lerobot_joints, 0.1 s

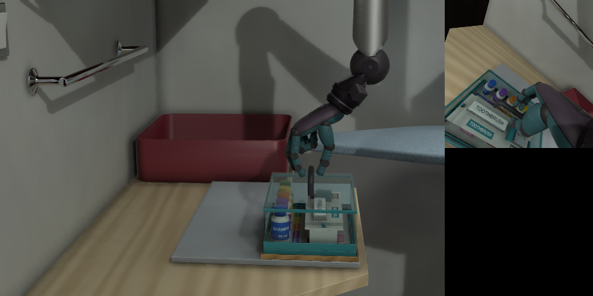R joints -27 50 3 129 12 -37 -4, 400 187 158, 0 -1 -100, 94 34 0, 21, tips 15 28 124, 23 64 126, 6 64 126, -10 42 57, -22 41 52. Torso joints 857. Base. Camera -86 1557 541, 44 -87 -23, -90 -44 -2
{"j1.pos": -26.6, "j2.pos": 50.2, "j3.pos": 2.9, "j4.pos": 129.2, "j5.pos": 11.9, "j6.pos": -36.6, "j7.pos": -4.3, "grip.pos": 22, "thumb_x.pos": 14.7, "thumb_y.pos": 28.2, "thumb_z.pos": 124.2, "index_x.pos": 23.4, "index_y.pos": 64.0, "index_z.pos": 125.6, "middle_x.pos": 5.8, "middle_y.pos": 64.1, "middle_z.pos": 125.7, "ring_x.pos": -9.8, "ring_y.pos": 42.3, "ring_z.pos": 57.0, "little_x.pos": -22.0, "little_y.pos": 41.2, "little_z.pos": 51.5, "t1.pos": 856.6, "forward.pos": 0.0, "left.pos": 0.0, "turn_left.pos": 0.0}

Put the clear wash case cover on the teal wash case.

{"j1.pos": -27.7, "j2.pos": 42.5, "j3.pos": 2.5, "j4.pos": 132.5, "j5.pos": 13.7, "j6.pos": -32.3, "j7.pos": -5.2, "grip.pos": 48, "thumb_x.pos": 14.6, "thumb_y.pos": 16.6, "thumb_z.pos": 124.4, "index_x.pos": 23.4, "index_y.pos": 77.5, "index_z.pos": 125.1, "middle_x.pos": 5.8, "middle_y.pos": 76.8, "middle_z.pos": 125.0, "ring_x.pos": -9.9, "ring_y.pos": 41.2, "ring_z.pos": 61.6, "little_x.pos": -21.5, "little_y.pos": 39.7, "little_z.pos": 56.1, "t1.pos": 856.7, "forward.pos": 0.0, "left.pos": 0.0, "turn_left.pos": 0.0}
